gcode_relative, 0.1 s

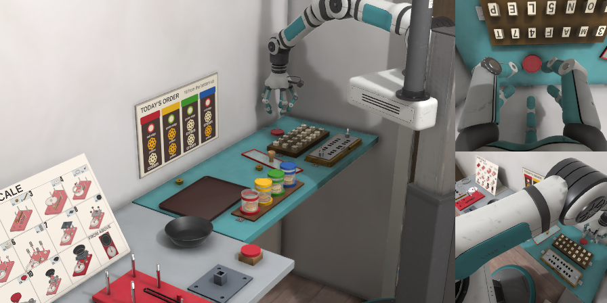R 761 26 108, 0 0 -100, 53 85 0, 65, tips 0 -41 146, 39 -13 147, 24 32 147, -24 32 147, -38 -12 146. Base. Camera -1205 1468 971, 78 -48 -40, -53 -85 -1

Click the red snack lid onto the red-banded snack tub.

G91 G1 X-0.2 Y0.4 Z-14.6 A0.0 B0.0 C0.0 S65.1
